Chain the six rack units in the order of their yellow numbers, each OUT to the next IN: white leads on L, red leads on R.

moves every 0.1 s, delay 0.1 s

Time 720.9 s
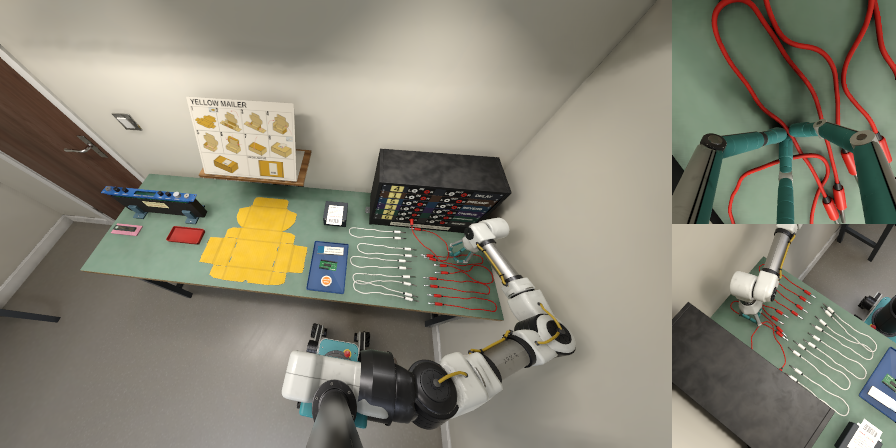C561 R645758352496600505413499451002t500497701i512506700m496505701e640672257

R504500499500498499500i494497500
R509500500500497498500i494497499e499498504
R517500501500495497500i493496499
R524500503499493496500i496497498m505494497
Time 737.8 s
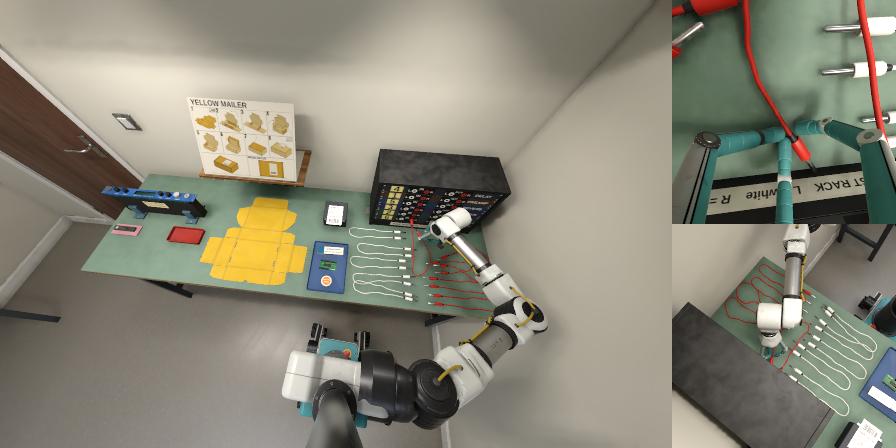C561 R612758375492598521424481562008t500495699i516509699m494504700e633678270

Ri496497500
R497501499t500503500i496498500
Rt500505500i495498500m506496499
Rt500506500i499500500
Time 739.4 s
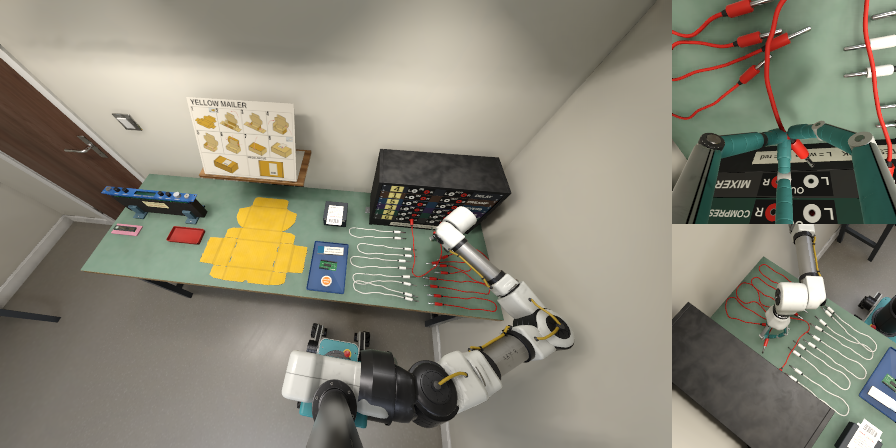C561 R621736364519595524431496572000t500498699i509506699m495503700e639669260

R508432501506519484500
R505444512506519486500
R505463518506518489500
R505479519505516492500
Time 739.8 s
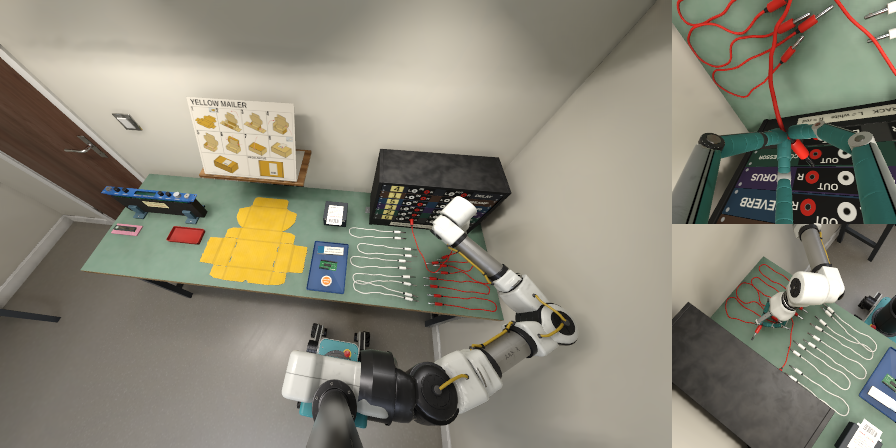C561 R627711361543587523449503586000t500498699i509506699m495503700e637664265

R504491514504511495500
hold
hold
hold
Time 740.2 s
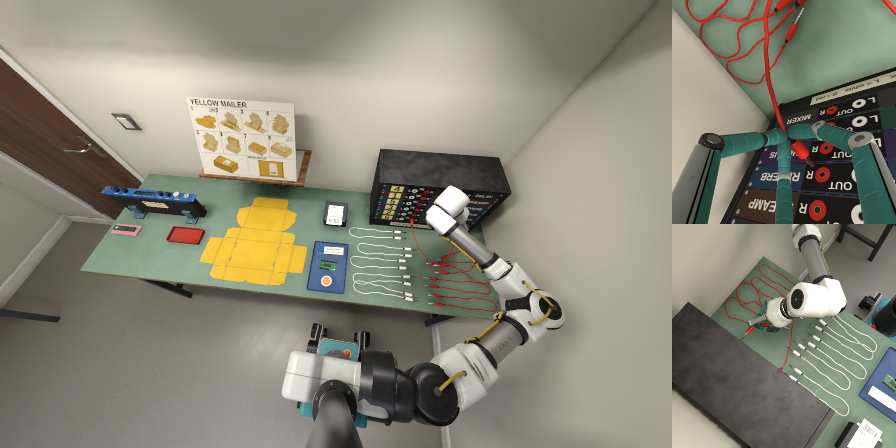C561 R630705366552583520461503592000t500498699i509506699m495503700e634664272

hold
hold
hold
hold
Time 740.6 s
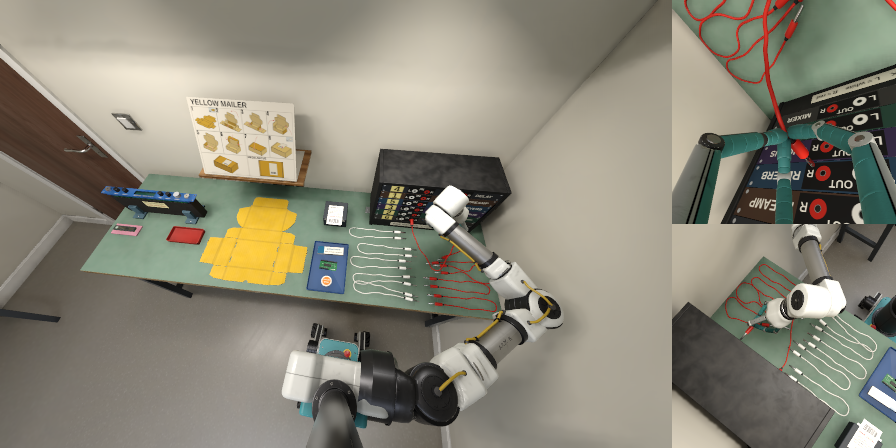C561 R630705366553583520462502593000t500498699i509506699m495503700e634664273

hold
hold
hold
hold
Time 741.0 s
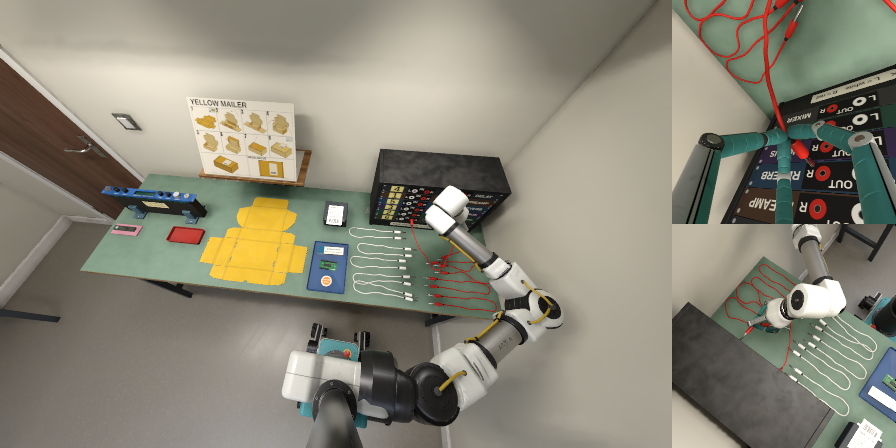C561 R630705366553583520462502592000t500498699i509506699m495503700e634664273

R499500501503496499500
R499501504506492498500
R499501507506492498500
R499500509
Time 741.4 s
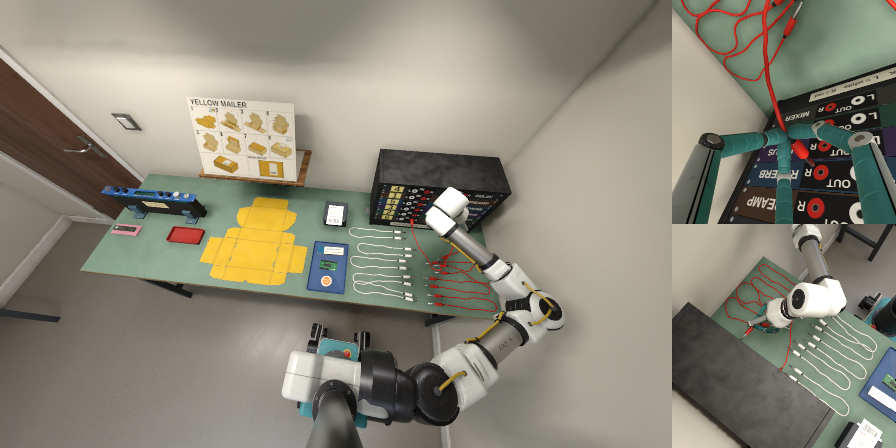C561 R630706367553582523459500591000t500498699i509506699m495503700e635664271

R500499510e500497501
R499499510e498496505
R500498507e499498502
hold
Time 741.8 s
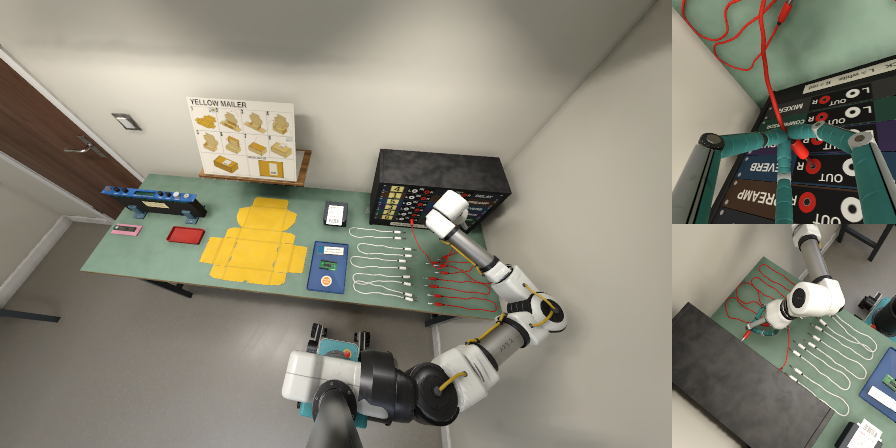C561 R630706370552580528455498589000t500498699i509506699m495503700e635664271

hold
hold
hold
R499498504
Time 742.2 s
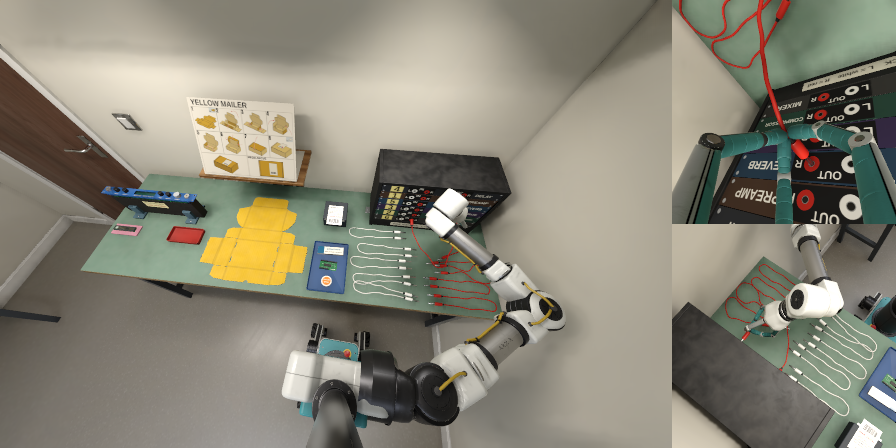C561 R630706372552580529455498589000t500498699i509506699m496503700e634664271

R499498508
R500498508505497499500
R500500505512492498500
R501501500520487497500i469482484
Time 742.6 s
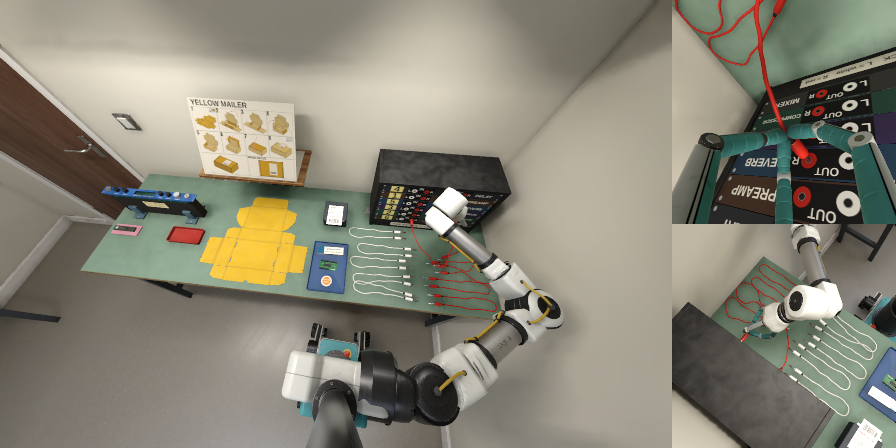C561 R631706374552580531454496589000t500497699i509506699m495503700e634664272

R502502495526483496500
R501503493530481496500
R501503494532480496500
R501503495533479495500t500523490i473484487m530483484
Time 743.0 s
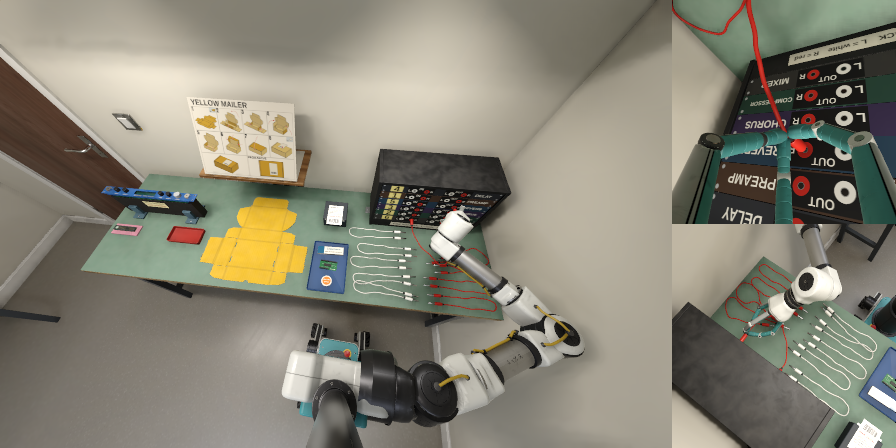C561 R631707375548565559439476576000t500498699i509506699m495502700e641667257

R501504496532479495500t500517493i480488491m524487488
R501504497528481496500t500512496i486492495m517490493
R500504498523484497500t500508498i490495497m512493495
R500504500519486497500m511492495
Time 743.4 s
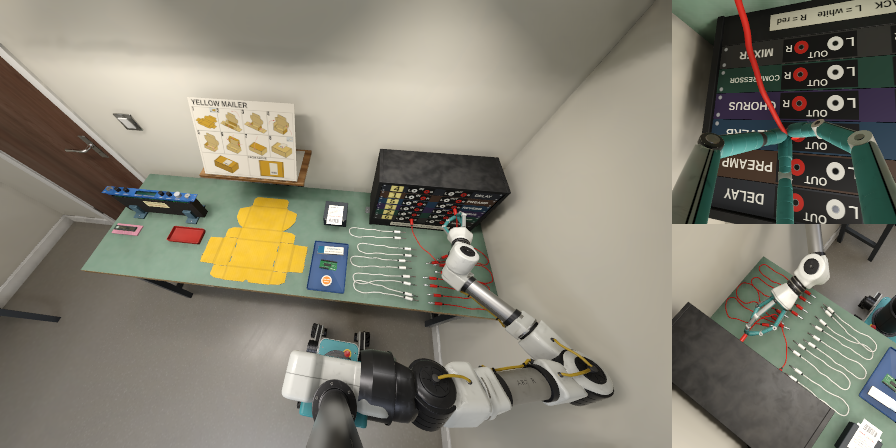C560 R632706376537542583426459554000t500497699i510504699m497503700e645667235

R500505500516488497500t500509497
R500504501514489498500
R501504501513491498500
R501503501512492498500
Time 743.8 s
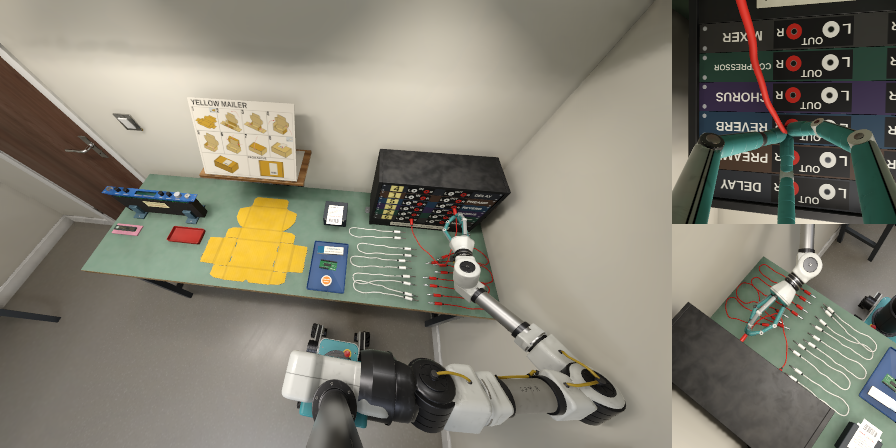C560 R631706375525522594419453533001t500497700i512504700m499505700e645666228

R501503502511492498500
R500502504508494499500
R500500507
R500499511
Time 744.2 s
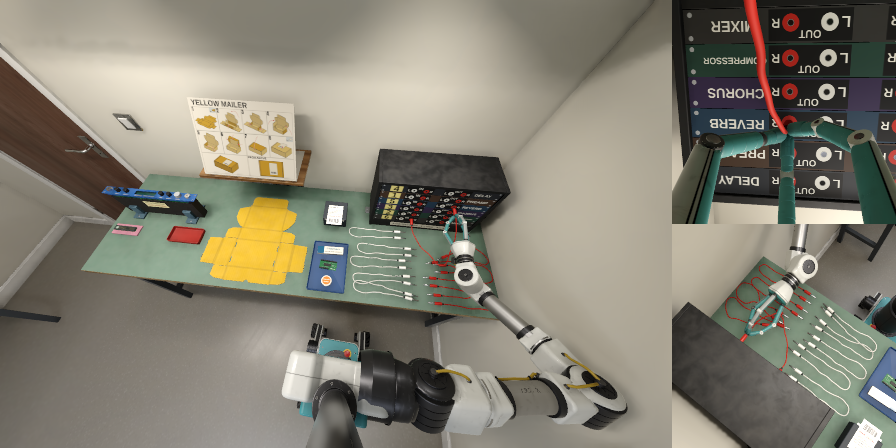C560 R631707376519512598416451522001t500497700i511504699m499505700e645666226

R500498514
R500498517
R500499518
R500499516
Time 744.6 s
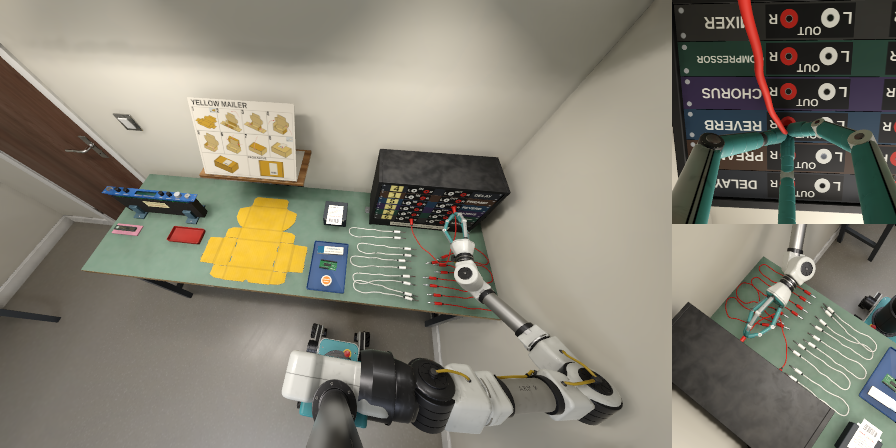C560 R631707378518511598415451521001t500497699i511504699m499505700e644667228

R500499515
hold
Rt500510497i487495497m510490495
Rt500511496i486494495m511489494
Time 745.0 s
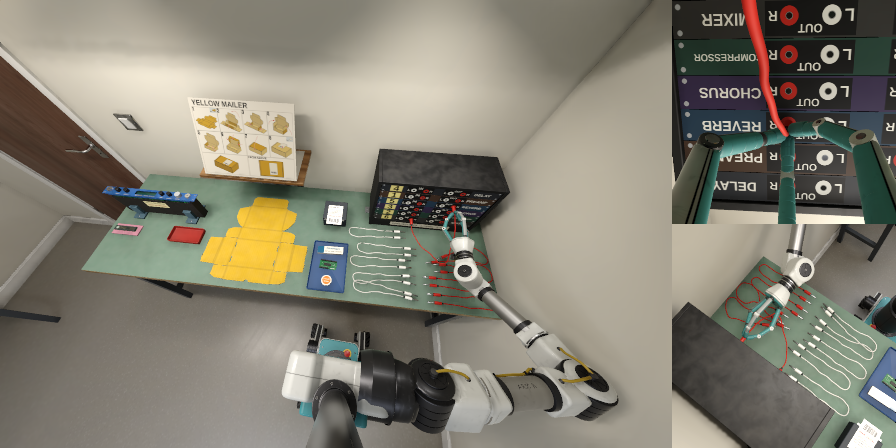C560 R631707381518511598415451521002t500497699i512505699m499505700e644668231

Rt500512496i484493495m513488494
Rt500513495i483492494m514487492
Rt500514495i481491494m515487492
Rt500515495i480491493m517486491
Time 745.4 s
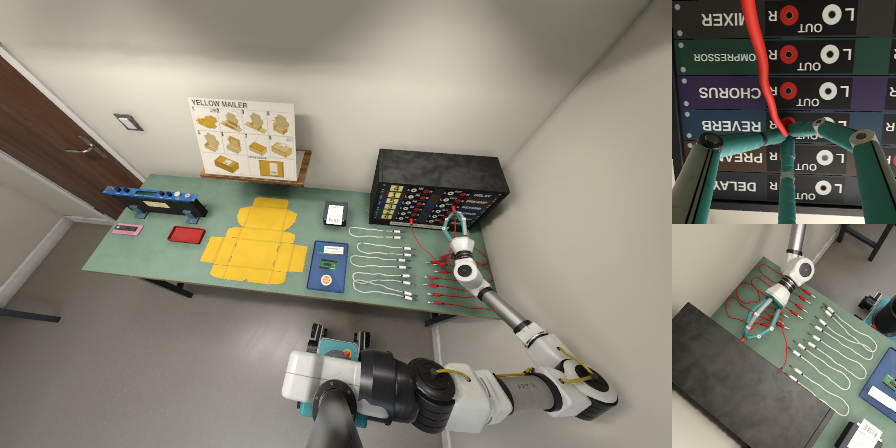C560 R631707381518511598415451521001t500497699i512505699m499505700e644668231

Rt500516494i479490492m518485490
Rt500517494i478489492m519484490
Rt500518493i476488491m520484489
R499500510i477489491
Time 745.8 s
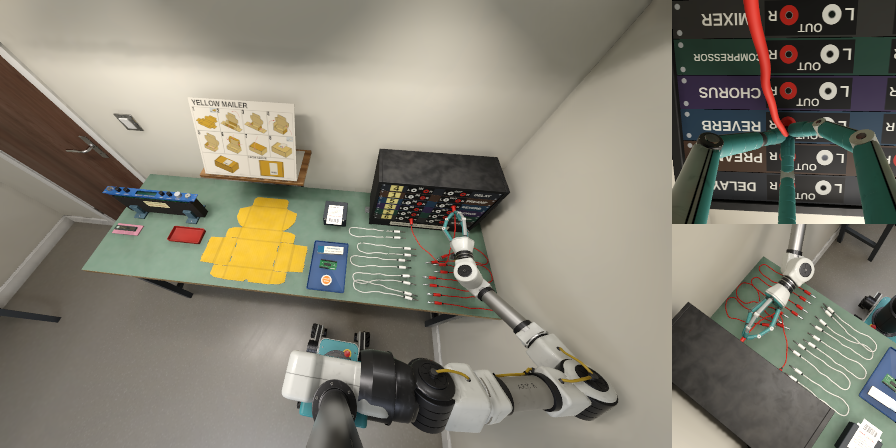C560 R631707381518511598415451521001t500497699i512505699m500505699e644668231

R498500503t500509496i484493494m511489493
R497499496499501500500t500497499i494499499m497497498
R496496489496503500500t500490501i500502501m489502500
R495490483492505501500t500489501i500503501m487503501
